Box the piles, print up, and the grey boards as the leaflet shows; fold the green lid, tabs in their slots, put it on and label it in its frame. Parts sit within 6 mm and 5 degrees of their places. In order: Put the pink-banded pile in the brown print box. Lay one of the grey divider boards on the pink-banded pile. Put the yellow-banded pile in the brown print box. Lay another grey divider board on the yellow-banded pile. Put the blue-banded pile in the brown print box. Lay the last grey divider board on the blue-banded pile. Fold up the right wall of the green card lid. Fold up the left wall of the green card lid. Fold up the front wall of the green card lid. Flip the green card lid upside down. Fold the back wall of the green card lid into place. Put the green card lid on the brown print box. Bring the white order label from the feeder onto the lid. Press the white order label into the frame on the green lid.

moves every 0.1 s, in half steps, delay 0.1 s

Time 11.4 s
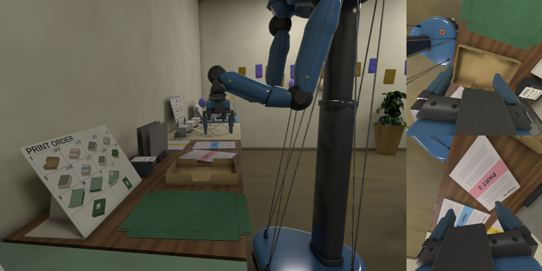C511 R519543594496600501412497452094e594509571 L515543483500600500400500499094e589508465

hold
R498498500500506502500 L496498504500506502500
R494496498500518504500 L488496512500514504500
R490496498500530506500 L479494521500524506500
R486494498500542508500 L471494529500532508460
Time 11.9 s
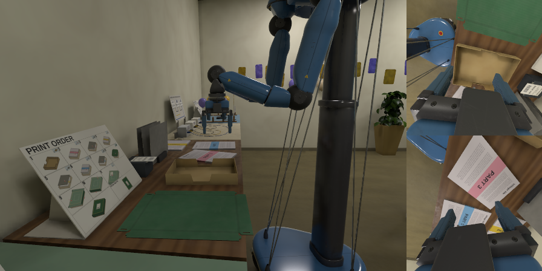C511 R519542594494600502408495461094e594509571 L513542485498600500400498506094e588508465

R482492499500552510500 L465492535500538510460
R478490501500558512460 L461490539500544512460
R476488501498562514460 L457490542498550514460
R476488499498564514460 L456490544498552514460
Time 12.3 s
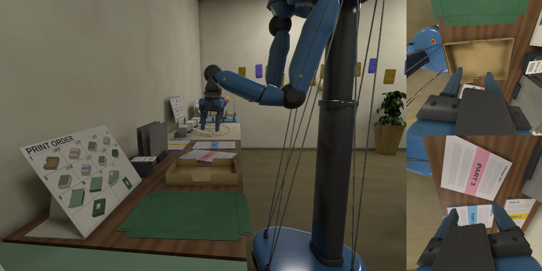C511 R514540594488599506401488500072e594509571 L505541493490599502408490537054e584506468

R476490497497564516460 L454488548499552516460
R478490499495564516460 L454488548497552516460
R478490499493562518463 L454488548495552516467
R476488499491562518500 L454488546495552516500
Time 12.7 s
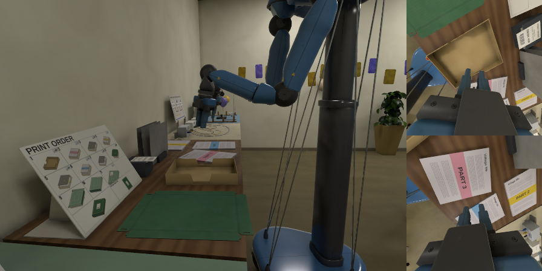C511 R509538594480597511415477547015e594509571 L495538503481598506431482570012e578504471

R478488499489562518500 L454486548495552518500
R476488499489562520500 L454486548493552518500
R478490499489562520500 L456488546491550518500
R478488497487560520500 L456488546491550518500
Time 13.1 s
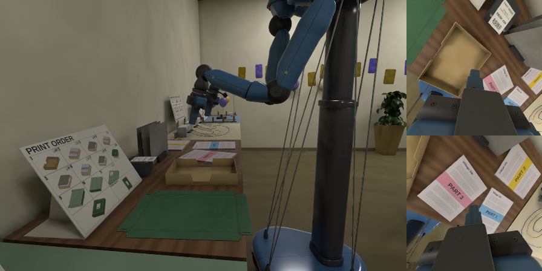C511 R504536593471595515450472582000e594509570 L484536514471595510467480592000e572502476

R476488497485560523500 L454488548491550518500
R476488499483560523500 L454488548489550520500
R476488499481558523500 L456486546489548520500
R478488499479556525500 L460486543489546518500
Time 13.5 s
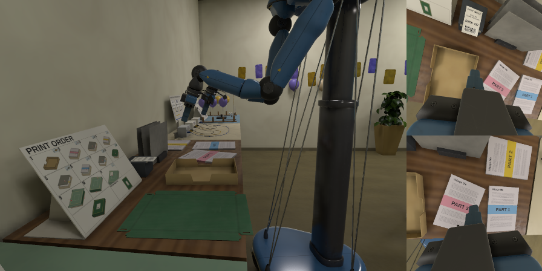C511 R499533593464591519496478598000e593509570 L474533524462591515506486599000e567498480

R480490499481552523500 L463490541489542518500
R482490499483546521500 L469490535491536516500
R484492499485536517500 L475490527492528512500
R490494498488526512500 L481494521494522510500
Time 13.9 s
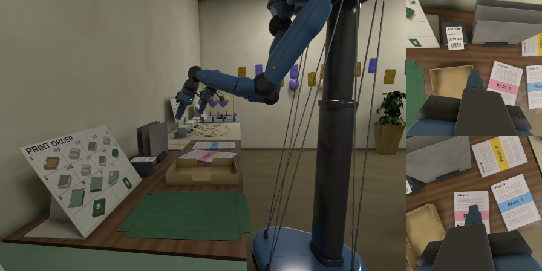C511 R494531593456587521535495594000e593509570 L467531533457588521537496593000e562495484

R494496498494516506500 L486496512496514508500
R498498498498506502500 L494498504
hold
R502500500500500500500
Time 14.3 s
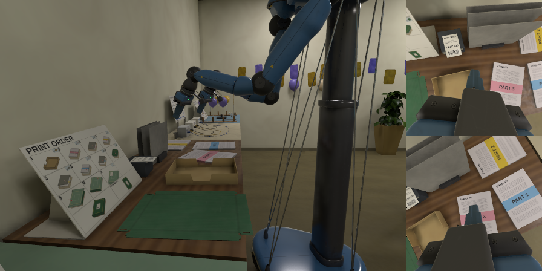C511 R493531593455586522544500590000e593509570 L464531535454586522544500590000e561493485

hold
B497498500
B490492501
R502498502 B482485501
B474479501
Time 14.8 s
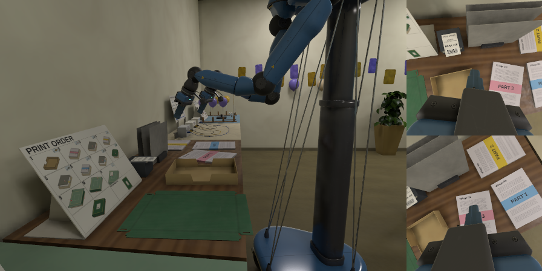C511 R495531594455586523544499590000e595509571 L466531536455586523544500590000e562493486

B468475502
B466473502
L504496502500500500500 B468473502
B472477502
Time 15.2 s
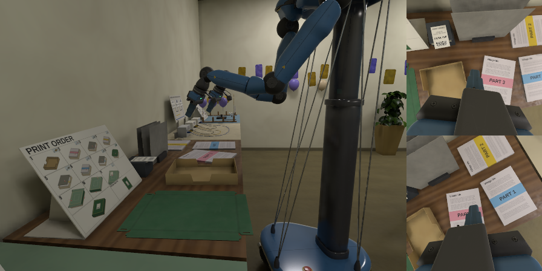C511 R509530606455586522544500590000e607509582 L481530548454586522544500590000e575493497

L494504496 B478482501
B487489501
hold
hold
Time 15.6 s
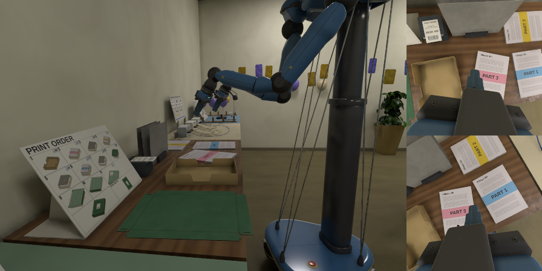C511 R517530613454586522543500590000e617509590 L489530555454586522543500590000e585493505

B500500500
R498504498 L498504498
R504510502e500512500 L504510502e500512500
R506522504e500526500 L504520504e500526500
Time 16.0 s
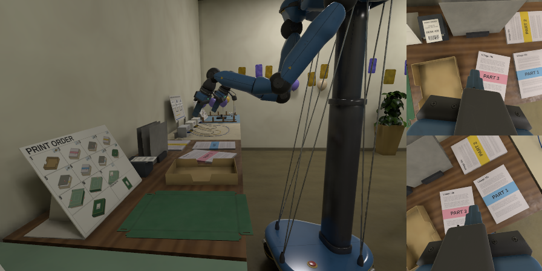C511 R516531612455586522543500590000e617509590 L488531554455586522543500590000e585493505

R502532502e500536500 L502532502e500536500
R498542500e500540500 L498542500e500540500
R496550498e502542500 L498552498e502542500
R498548498e504542500 L500550498e502542500
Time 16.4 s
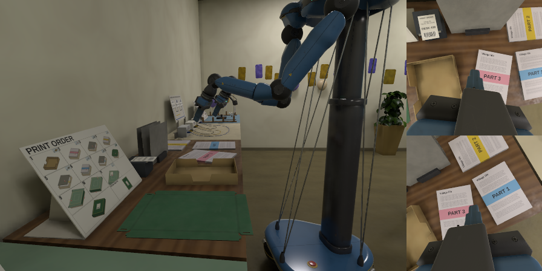C511 R516540612455586522543500590000e617516590 L488540555454586522543500590000e585500505

R502544500e502540500 L502544500e502542500
R502542500e502540500 L502540500e500540500
R502538500e500540500 L502536500e500540500
R500538500e500540500 L500536500e500540500
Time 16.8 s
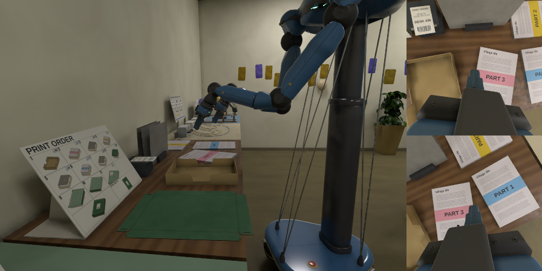C511 R516550612455586522543500590000e617525590 L488550554454586522543500590000e585510505

R500538500e500540500 L500538500e500540500
R500540500e500540500 L500540500e500540500
R500540500e500540500 L500542500e500540500
R502538500e500540500 L500538500e500540500
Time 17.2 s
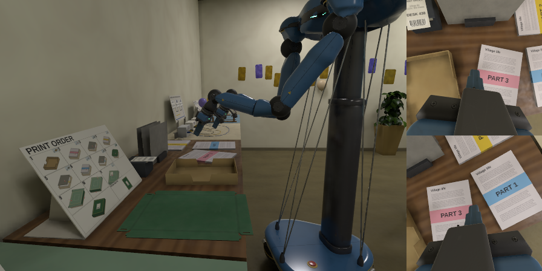C511 R516558612455586522543500590000e617534590 L488558554454586522543500590000e585518505

R502538500e500540500 L500536500e500540500
R500538500e500540500 L500538500e500540500
R500538500e498540500 L500538500e500540500
R500538500e500540500 L500538500e500540500
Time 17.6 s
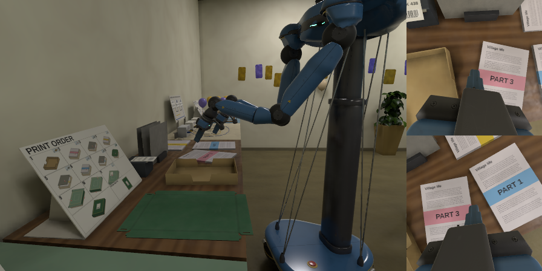C511 R516567612455586522543500590000e617543590 L488567554454586522543500590000e585527505

R500540500e500540500 L500540500e500540500
R500540500e500540500 L502540500e500540500
R500538500e500540500 L502540500e500540500
R500534500e498540500 L500534500e500540500
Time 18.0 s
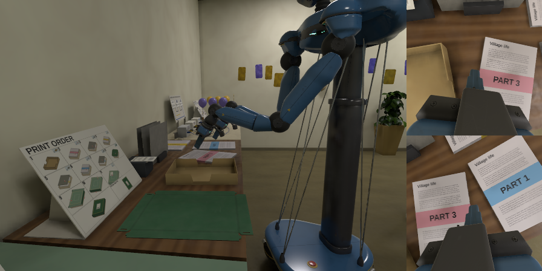C511 R516576612455586522543500590000e617552590 L488576554454586522543500590000e585536505

R500524500e496538500 L500524500e498538500
R500512500e496524500 L500512500e498522500
hold
hold
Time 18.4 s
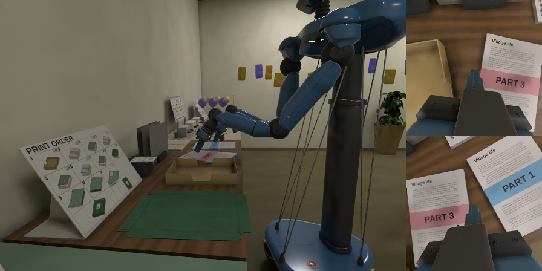C511 R516580612455586522543500590000e617559590 L488581555454586522543500590000e585544505

hold
hold
hold
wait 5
R502520500 L502520502
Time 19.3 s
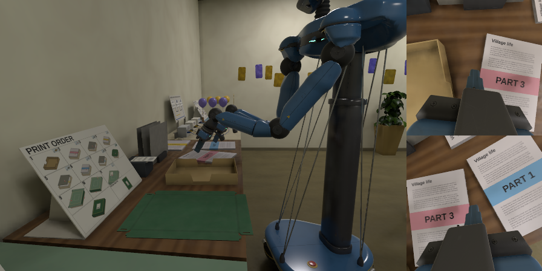C511 R516580612455586522543500590000e617559590 L488581555454586522543500590000e585543505

R504540500 L504540506
R502550500 L506550508
R502552500 L504548508
R502548500 L504544506
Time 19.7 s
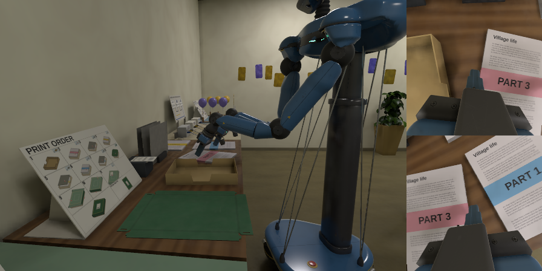C511 R516588612455586522543500590000e619559590 L489588555455586522543500590000e586544505

R500536496 L502536506
R498520490 L504522510
R494506486 L506506514
R493500484 L509500516
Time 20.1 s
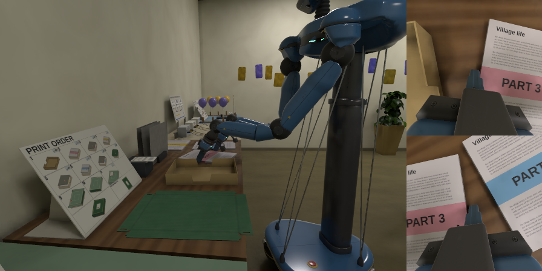C511 R516596611455586522543500590000e621559590 L490596557454586522543500590000e587544506

R493500484 L509498516
R496500488
R496496488 L506494512
R496474490 L506472512
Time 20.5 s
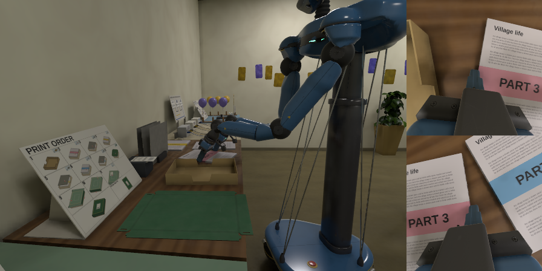C511 R515596610455586523544499590000e620559589 L491596559454586521543501590000e587544507

R494446490 L504446512
R493426484 L506428506504500500500
R491426474496494502500 L508426494504498500500
R478446443496484502500 L512446456504490500500
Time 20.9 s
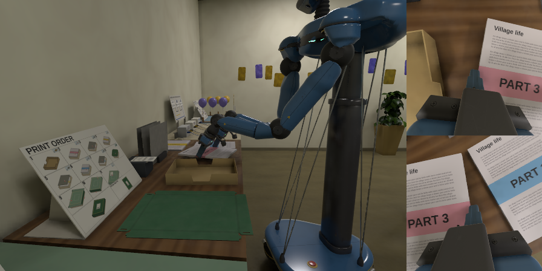C511 R515587609456587524544498590000e618559590 L491587558454586520542502591000e587544507

R465468411496476502500 L515470417504480498500
R460484391496472502500 L516490399504476498500
R460492385496470504500 L516494395504474500500
R462496383496470504500 L518496395504474500500
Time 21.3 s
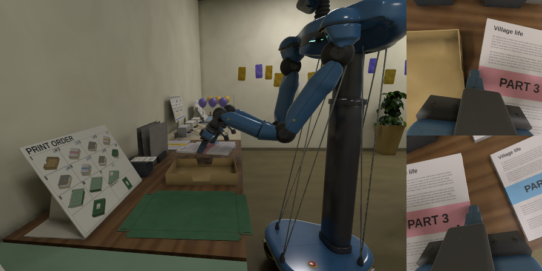C511 R510580595453587517531498595000e611558588 L492580541451586513529502596000e591548500

R462494387496470502500 L519496401504476500500
R468492401494474502500 L515498419504478500500
R477494423494480502500 L512496444504484500500
R486494450 L507496476504492500500
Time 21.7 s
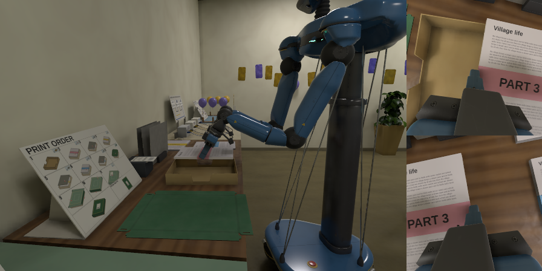C511 R502580574451587508512498599000e604557584 L495580517449586504510502599000e598553492

L504496500
R500494486494496502500
hold
hold
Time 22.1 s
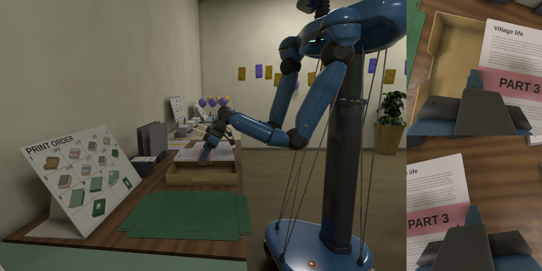C511 R500580569450587506508498600000e603556583 L496580513449586501506502600000e599553490

R497494462 L498496486
R496494434 L497496460
R495496418 L496496442
R495496410496498502500 L496496436
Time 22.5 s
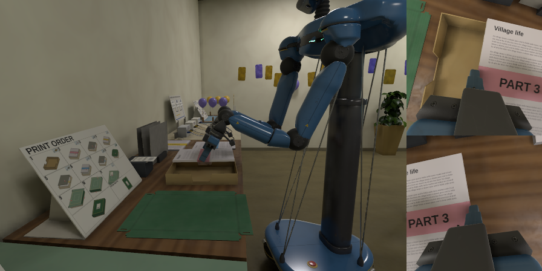C511 R500580564450587505508498600000e601556581 L495580507449586501506502600000e599554489

R495494408 L496496434
R495494410 L496498434
R495494412 L496498436
R495496418 L496500444504504502500
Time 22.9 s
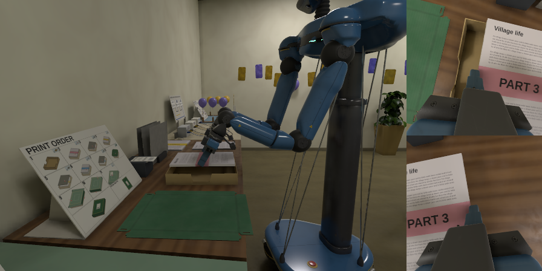C511 R498580547450586506508498600000e597553575 L494580491449586502506502600000e599554484

R498508440 L499512464
R499520462 L500524486504502500500
R499526478494498498500 L500530502504502496500
R500528486494498494500 L500532510504502492500
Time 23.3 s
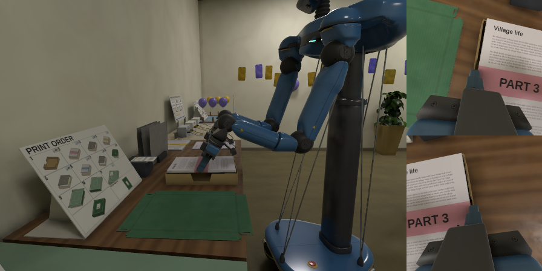C511 R497584536450586506508498600000e595552571 L493583480449586502507501600000e600554480

R500530488496498490500 L500532512504502490500
R498526488496498490500 L500530512504500488500
R498512486494498494500 L500516512
R500500488 L502502512504502498500
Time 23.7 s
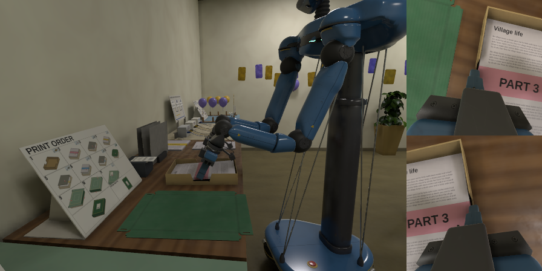C511 R497591536456590506508498600000e593551570 L493591480456590502507501600000e597553480

R502494488
hold
hold
R500494496 L500498504
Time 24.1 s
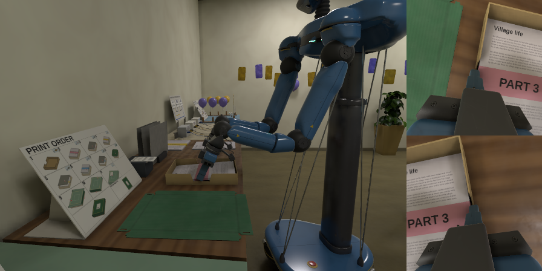C511 R497592536457590505508498600000e592551570 L493592480456590502507501600000e597553480

R500490506 L500496498
R501478516 L500488490
R501462522 L501478484
R495440522500492496500 L505470482
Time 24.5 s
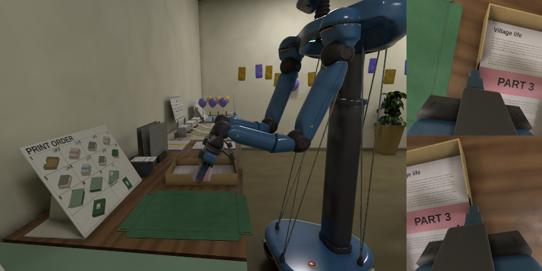C511 R497590538457590503507500600000e593551571 L492591479456590503508500600000e597553480

R485422525502480492500 L511460484500502500500
R469424533504464488500 L521454485
R459436541505450484515 L536454487500504500500
R454440548503442484500 L555468484502506500500
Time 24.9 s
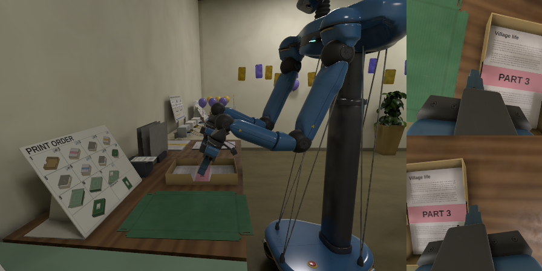C511 R494575544461592498492499600000e586548573 L495582475456590504508500600000e597553479

R450438550500438486500 L571484479502508502500
R450436550496436490500 L579492477502508502500
R452436550494436494500 L581494477502508502500
R452438548492436500500 L579494479500508504500
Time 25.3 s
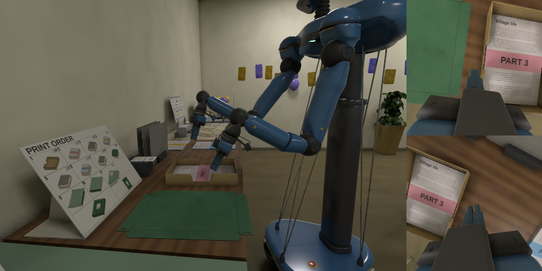C511 R483562554476595483448502585011e569538578 L510577471455589508514499599000e608557478

R450438548488436504500 L577494479500510504500
R452440548486438508500 L577494479500510504500
R454442546484442513500 L575494479500508504500
R457446540487448514500 L571494479500508504500
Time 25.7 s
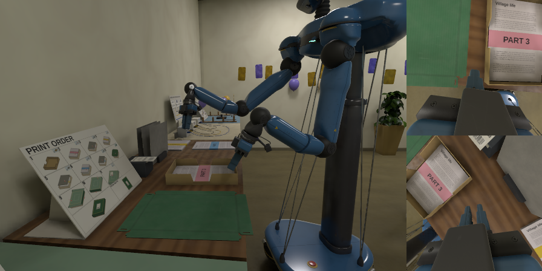C511 R473548565486593466414506551015e555524587 L527576466453588511521499598000e624559479

R465454533487456514500 L563494480500508504500
R473466523490468512500 L551496484498506504500
R481476517492478510500 L540496489498504502500
R490486508496488506500 L522498493
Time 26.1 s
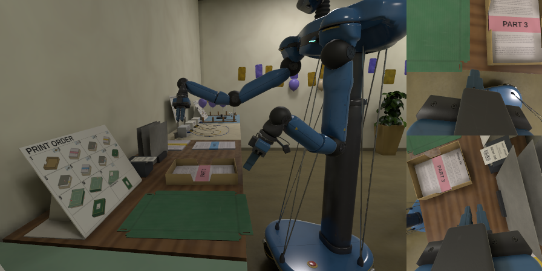C511 R465538573491588453402500519015e547510595 L541575461451586514526500596000e635560483

L506500498500502500500
hold
L500500500
hold
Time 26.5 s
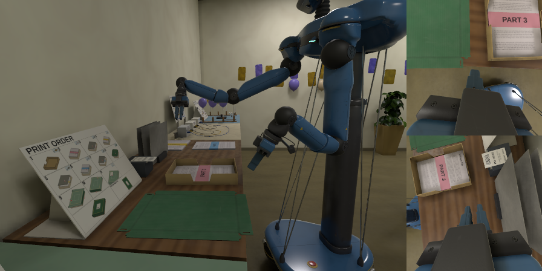C511 R464537574491587451401497514015e545508596 L543574461450586514528500596000e637559484

B504499500
B510498500
B517497499
B522496499
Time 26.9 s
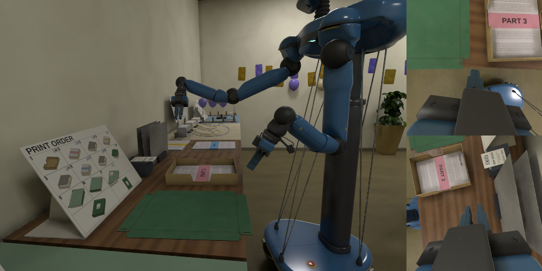C511 R462536574490587451401497514015e544508596 L542574461450586514528500596000e635559484

B527495499
B530495499
B532495498
B531494498
